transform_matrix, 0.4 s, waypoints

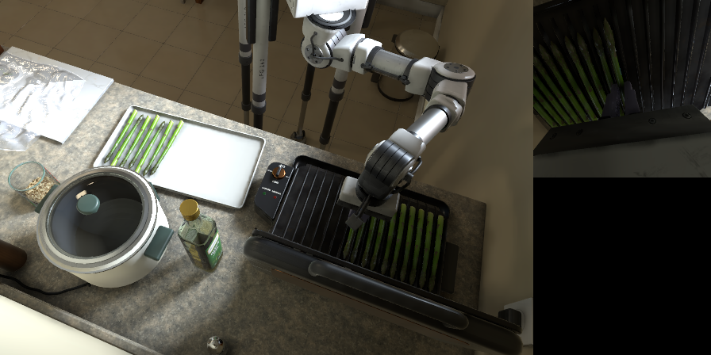R 754 -84 1010, 5 -3 -100, -56 -83 0, 9. Base. Camera 1008 -377 1756, -47 14 -87, 24 97 3
matrix: 0.828 -0.559 0.046 0.754 -0.559 -0.829 -0.030 -0.084 0.055 -0.001 -0.998 1.010; gripper: 0.009
base: 0.000 0.000 0.000

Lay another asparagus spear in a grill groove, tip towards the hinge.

matrix: 0.833 -0.552 0.045 0.754 -0.551 -0.834 -0.030 -0.085 0.054 0.000 -0.999 1.007; gripper: 0.008
